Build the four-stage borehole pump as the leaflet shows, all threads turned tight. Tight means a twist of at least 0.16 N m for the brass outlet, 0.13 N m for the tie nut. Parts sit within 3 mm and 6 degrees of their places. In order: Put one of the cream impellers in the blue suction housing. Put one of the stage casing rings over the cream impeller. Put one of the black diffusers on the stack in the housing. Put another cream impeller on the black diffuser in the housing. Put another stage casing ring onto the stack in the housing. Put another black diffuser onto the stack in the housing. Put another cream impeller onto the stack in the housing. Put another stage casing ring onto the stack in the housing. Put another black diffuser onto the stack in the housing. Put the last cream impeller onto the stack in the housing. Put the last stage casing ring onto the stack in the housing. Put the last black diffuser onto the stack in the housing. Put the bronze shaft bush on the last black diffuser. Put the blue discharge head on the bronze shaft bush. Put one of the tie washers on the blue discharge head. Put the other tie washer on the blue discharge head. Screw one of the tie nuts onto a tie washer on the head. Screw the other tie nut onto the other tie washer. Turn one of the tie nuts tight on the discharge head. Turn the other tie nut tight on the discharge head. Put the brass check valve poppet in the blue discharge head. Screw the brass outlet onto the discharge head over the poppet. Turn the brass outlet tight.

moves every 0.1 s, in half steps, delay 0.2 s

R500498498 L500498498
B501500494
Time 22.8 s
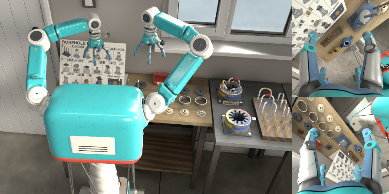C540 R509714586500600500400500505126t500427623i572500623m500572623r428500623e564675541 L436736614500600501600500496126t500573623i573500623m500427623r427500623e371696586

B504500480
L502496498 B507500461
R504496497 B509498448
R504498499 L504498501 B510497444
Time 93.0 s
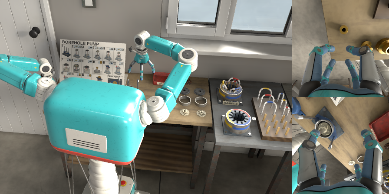C540 R499759612500600500600500502126t500430624i569500623m500570623r430500623e557709566 L363797601500600500580500560042t500528623i527500623m500472623r473500623e312712562

R584532529502402499500
R583548530502404499500e529530484
R580566528502404499500
R569586525502408499500
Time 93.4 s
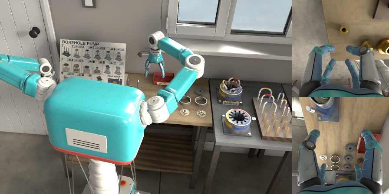C540 R520764619499600500567501574125t500431623i569500623m500570623r430500623e565716562 L363797601500600500580500560042t500528623i527500623m500472623r473500623e312712562

R557608520501418498500
R539608514501434498500
R519594507502454499500
R504562501502474499500
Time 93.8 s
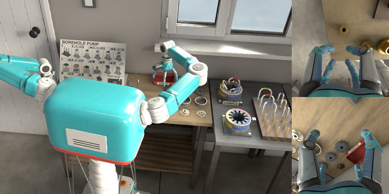C540 R535784625499600499506501600125t500431623i569500623m500570623r430500623e569727561 L363797601500600500580500560042t500528623i527500623m500472623r473500623e312713562

R501524498
R499502498
hold
hold
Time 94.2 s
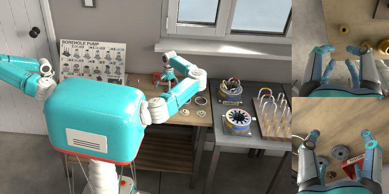C540 R538798626500600500483500599125t500431623i569500623m500570623r430500623e569735561 L363797601500600500580500560042t500528623i527500623m500472623r473500623e312713562

hold
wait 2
R500516500
R498536501
R498546501
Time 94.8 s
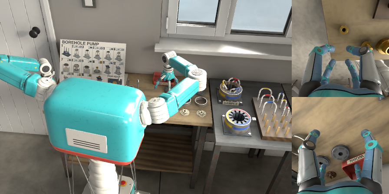C540 R538799626500600500483500599125t500431623i569500623m500570623r430500623e569734561 L363797601500600500580500560042t500528623i527500623m500472623r473500623e312713562

R500542500
R499532498
R499520498
R500508500
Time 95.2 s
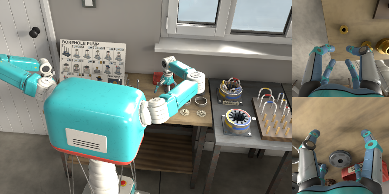C540 R538808626500600500483500599125t500431623i569500623m500570623r430500623e568739562 L363797601500600500580500560042t500528623i527500623m500472623r473500623e312713562

hold
R499498498
hold
Rm500495500r504500500
Rm500485504r514500504
Rm500484503r514500503
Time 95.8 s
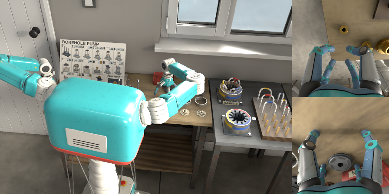C540 R538811626500600500483500599125t500431623i569500623m500570623r430500623e568741562 L363797601500600500580500560042t500528623i527500623m500472623r473500623e312713562

Rm500486502r513500502
Rm500491501r515500502
R499498498500500500500m500490500r517500502
Rm500487501
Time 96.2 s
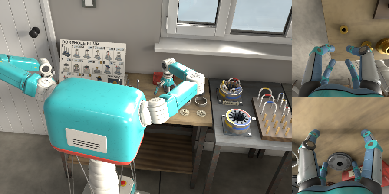C540 R538810626500600500483500599113t500431623i569500623m500557626r439500625e568741562 L363797601500600500580500560042t500528623i527500623m500472623r473500623e312713562

Rr517500502
hold
Rm500487500r517500501
hold
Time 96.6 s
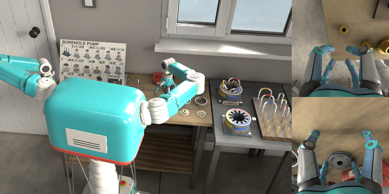C540 R538810626500600500483500599110t500431623i569500623m500555626r442500626e568741562 L363797601500600500580500560042t500528623i527500623m500472623r473500623e312713562

hold
R498460499500504500500
R495418497500512500500
R484386496501526502500
R473374493499540502500r504500500
R451376488498556501500
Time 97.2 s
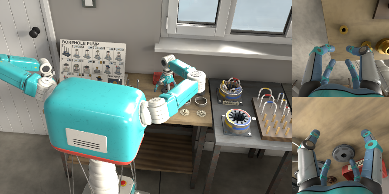C540 R537802626501600500487500599100t500431623i569500623m500545626r455500627e568736561 L363797601500600500580500560042t500528623i527500623m500472623r473500623e312713562

R432386485498568501500
R412400480500580500500
R401416477500588500500e458448522
R390436478499592502500e450452524
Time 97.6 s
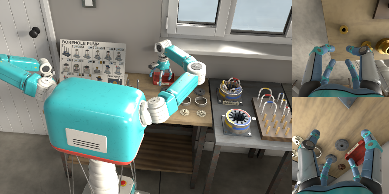C540 R529779624500600500521500598098t500431623i569500623m500542626r458500627e566724563 L363797601500600500580500560042t500528623i527500623m500472623r473500623e312713562

R386452477499596502500
R386468477498596501500
R390480478498596501500
R397492478499596502500
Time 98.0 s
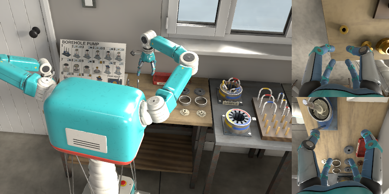C540 R507763620500600500577500564098t500431623i569500623m500542626r459500627e555713568 L363797601500600500580500560042t500528623i527500623m500472623r473500623e312712562

R406502480501594502500
R432512485500578500500
R462514491500558500500
R484508496501532502500
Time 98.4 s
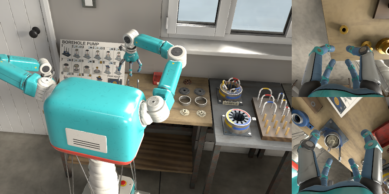C540 R481760615500600500599500489098t500431623i569500623m500542626r459500627e541709573 L363797601500600500580500560042t500528623i527500623m500472623r473500623e312712562

hold
hold
R502498499500500500500
hold
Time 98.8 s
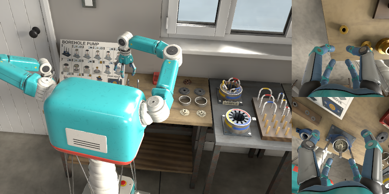C540 R476762614500600500593500463098t500431623i569500623m500542626r459500627e537709574 L363797601500600500580500560042t500528623i527500623m500472623r473500623e312712562

hold
hold
R517494502500472500500t500507500i493500500m500520498r479500497
R537490507500442500500t500499500i500500499m500527498r472500497
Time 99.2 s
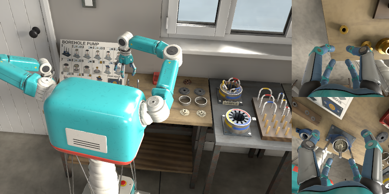C540 R476762614500600500593500463098t500431623i569500623m500542626r459500627e537709574 L363797601500600500580500560042t500528623i527500623m500472623r473500623e312712562

R565490511502422499500i502500499r475500496
R587490516502410499500
R600496519502404499500i502500500
R607504521500404500500m500502499
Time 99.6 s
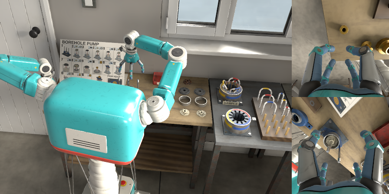C540 R487761616500600500600500508122t500431623i568500623m500566624r434500624e543710573 L363797601500600500580500560042t500528623i527500623m500472623r473500623e312712562

R609518520499404498500t500501500r499500500e557518472
R609532520501402498500
R603556520502404499500
R594580518502410499500
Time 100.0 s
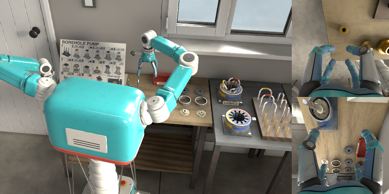C540 R510764621500600500570500572125t500430623i570500623m500569623r430500623e557715567 L363797601500600500580500560042t500528623i527500623m500472623r473500623e312712562

R573602516501422498500
R550612509501436498500
R528604505502456499500
R513582503502472499500
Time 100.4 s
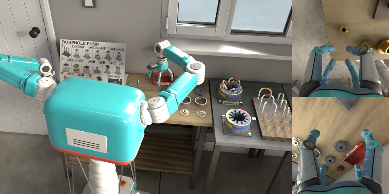C540 R529784625500600500514500599125t500431623i569500623m500569623r430500623e566725563 L363797601500600500580500560042t500528623i527500623m500472623r473500623e312712562

R502544499
R498510499500496500500
hold
hold
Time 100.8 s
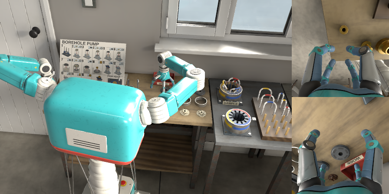C540 R531798625500600500496500600125t500431623i569500623m500569623r430500623e567735563 L363797601500600500580500560042t500528623i527500623m500472623r473500623e312712562

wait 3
R500518500
R501538502
R500544500
R500540500
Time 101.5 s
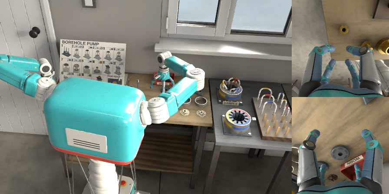C540 R531799625500600500496500600125t500431623i569500623m500569623r430500623e567736563 L363797601500600500580500560042t500528623i527500623m500472623r473500623e312712562

R502532499502502499500
R499522498
R499510498
hold
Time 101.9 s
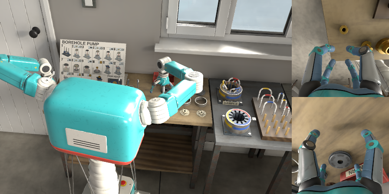C540 R532809626500600500496500600125t500431623i569500623m500569623r430500623e566741563 L363797601500600500580500560042t500528623i527500623m500472623r473500623e312712562

hold
hold
Rm500492501r507500501
Rm500486503r515500503
Rm500486503
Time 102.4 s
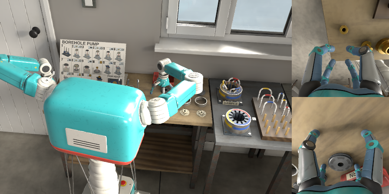C540 R532811626500600500496500600125t500431623i569500623m500569623r430500623e566741563 L363797601500600500580500560042t500528623i527500623m500472623r473500623e312712562

R499498498m500487501r515500502
Rm500491500r517500502
Rm500489500
Rm500486500r517500501
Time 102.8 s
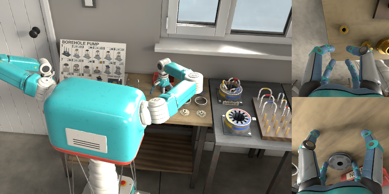C540 R532811626501600500496500600111t500431623i569500623m500556626r440500625e566741563 L363797601500600500580500560042t500528623i527500623m500472623r473500623e312712562

Rm500483500
Rm500484500
Rm500486500
Rm500487501r515500502
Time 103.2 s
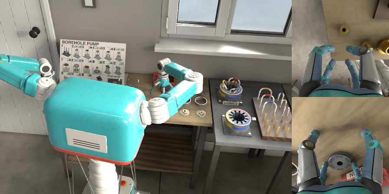C540 R532811626501600500496500600109t500431623i569500623m500554625r441500625e566741563 L363797601500600500580500560042t500528623i527500623m500472623r473500623e312712562

hold
R498492501r516500502
R497460505501508502500
R490422511501520502500
R471394514498544501500
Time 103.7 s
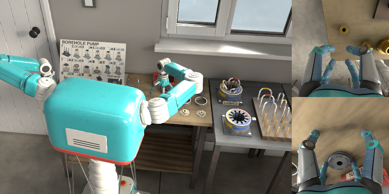C540 R531810626500600500497500600109t500431623i569500623m500554626r440500625e566741563 L363797601500600500580500560042t500528623i527500623m500472623r473500623e312712562

R446384515498566501500
R423388508500580500500
R410398497500588500500
R401408485499592502500
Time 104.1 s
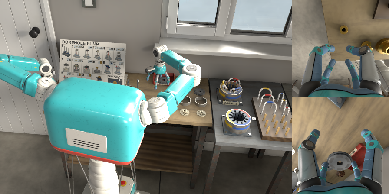C540 R525790629500600500527500596110t500431623i569500623m500554626r441500625e562731566 L363797601500600500580500560042t500528623i527500623m500472623r473500623e312712562

R395416480499594502500e446446521
R392426475498594501500
R392438467498596501500
R396456460499598502500
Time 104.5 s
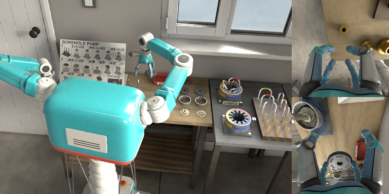C540 R501768626500600500587500550110t500431623i569500623m500554626r441500625e551720572 L363797601500600500580500560042t500528623i527500623m500472623r473500623e312712562

R408472457501594502500
R434496456500578500500
R460516461498558501500
R484514477498532501500
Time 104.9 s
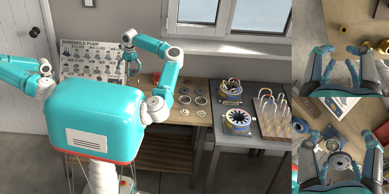C540 R480760618500600501598500482110t500431623i569500623m500554626r441500625e539712575 L363797601500600500580500560042t500528623i527500623m500472623r473500623e312712562

hold
R499498498
hold
hold
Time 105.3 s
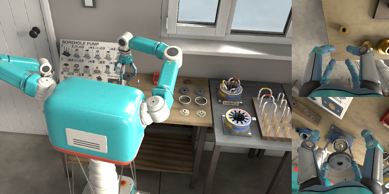C540 R476763614500600500593500463110t500431623i569500623m500554626r441500625e537711575 L363797601500600500580500560042t500528623i527500623m500472623r473500623e312712562

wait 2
R502504499
R502514499502500501500
R502522499
R502530499
R499544498
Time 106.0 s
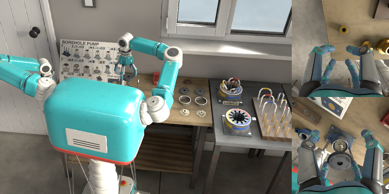C540 R476764614500600501593501463110t500431623i569500623m500554626r441500625e538712575 L363797601500600500580500560042t500528623i527500623m500472623r473500623e312712562

R498556499
R500562500
R500558500
R499540498
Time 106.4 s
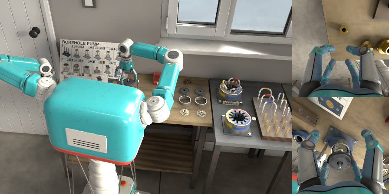C540 R477774614500600501593501463110t500431623i569500623m500554626r441500625e539717576 L363797601500600500580500560042t500528623i527500623m500472623r473500623e312712562

R499520498
R499510498
R499506498
hold
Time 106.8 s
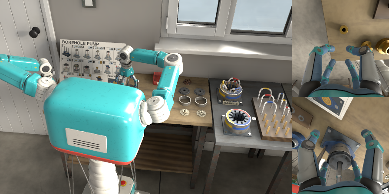C540 R477784614500600501593501463110t500431623i569500623m500554626r441500625e539723577 L363797601500600500580500560042t500528623i527500623m500472623r473500623e312712562

hold
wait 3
Rm500507500r496500500
R500500500502502499500m500508499
Rm500509499r497500501
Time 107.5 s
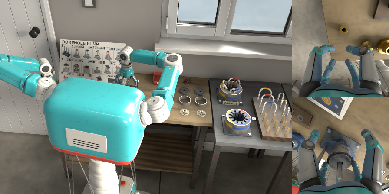C540 R477785614500600501593501463110t500431623i569500623m500554626r441500625e539723577 L363797601500600500580500560042t500528623i527500623m500472623r473500623e312712562

R499498498500500500500m500508499r498500501
Rr496500500
Rm500505499r497500498
hold
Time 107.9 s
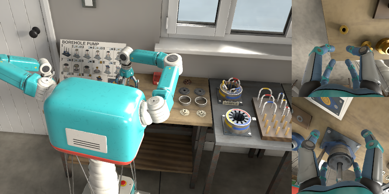C540 R477785614500600501593501463120t500431623i569500623m500564625r436500626e539723577 L363797601500600500580500560042t500528623i527500623m500472623r473500623e312712562

Rm500502499r498500498
hold
hold
R499462498t500509500i491500500m500494499r507500499
R501424498t500513499i487500500m500490499r511500499
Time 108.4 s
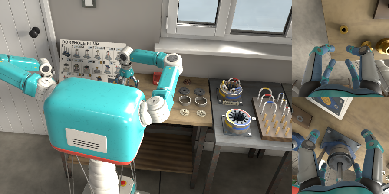C540 R477785614500600501593501463123t500431623i569500623m500568624r433500624e539723577 L363797601500600500580500560042t500528623i527500623m500472623r473500623e312712562

R501394498500502500500t500511499i488500500m500490499r511500499
R511388493500506500500t500507500i488500500m500489500r511500500
R547414481500516500500t500505500i488500500m500488500r512500500
R586452466500528500500t500504500i488500500m500488500r513500500
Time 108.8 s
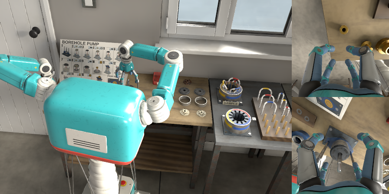C540 R477775614500600501593501462106t500441623i560500623m500560623r441500623e539716576 L363797601500600500580500560042t500528623i527500623m500472623r473500623e312712562

R607490459500530500500t500505500i489500500m500488500r511500500e596488449
R611520458498528501500t500507500i495500500m500495500r505500500e598502442
R609536458498528501500t500508500i495500500m500495500r504500500
R609542460500526500500t500509500r502500500
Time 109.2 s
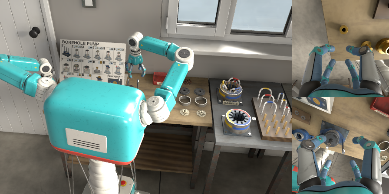C540 R490759609500600502586501449087t500447623i547500623m500547623r454500623e554709568 L363797601500600500580500560042t500528623i527500623m500472623r473500623e312712562

R608546461499524498500t500501500i493500499m500492499r507500499
R605550459498524499500t500511498i479500495m500479495r520500495
R604552462498524501500t500503500i496500500m500496500r504500500
R604554462500522500500i505500501m500505501r495500501
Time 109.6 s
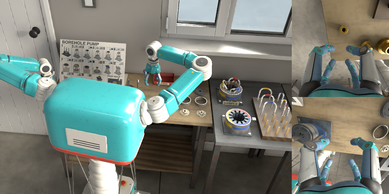C540 R514768600500600501574501433072t500457623i541500623m500542623r459500623e573713553 L363797601500600500580500560042t500528623i527500623m500472623r473500623e312712562

R602558462500522500500m500511502e547516421
R600560463500524500500r493500501e539514423
R600560463500526500500e532516427
R594562466500526500500i502500500e524512436
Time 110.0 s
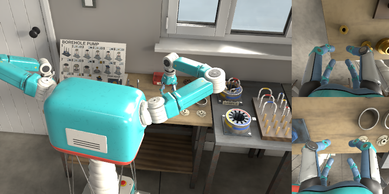C540 R540782591500600501559501419064t500460623i537500623m500537623r463500623e586718536 L363797601500600500580500560042t500528623i527500623m500472623r473500623e312713562

R576556473500524500500e516512452
R553542482500520500500
R528522488499512498500
hold
